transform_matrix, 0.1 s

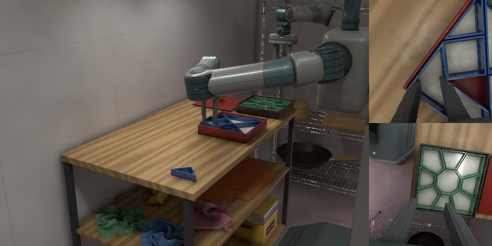R 419 -321 228, 0 0 -100, 100 -1 0, 52. L 568 153 52, 0 1 -100, -70 -71 0, 36. Base. Camera -256 1650 637, 51 -80 -33, -85 -53 -1
right matrix: 0.009 1.000 -0.005 0.419 1.000 -0.009 0.003 -0.321 0.003 -0.005 -1.000 0.228; gripper: 0.052
left matrix: 0.710 -0.704 -0.001 0.568 -0.704 -0.710 0.007 0.153 -0.005 -0.004 -1.000 0.052; gripper: 0.036
base: 0.000 0.000 0.000

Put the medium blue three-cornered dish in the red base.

right matrix: 0.009 1.000 -0.004 0.419 1.000 -0.009 0.002 -0.321 0.001 -0.004 -1.000 0.228
left matrix: 0.710 -0.704 0.000 0.568 -0.704 -0.710 0.006 0.153 -0.004 -0.004 -1.000 0.035; gripper: 0.042
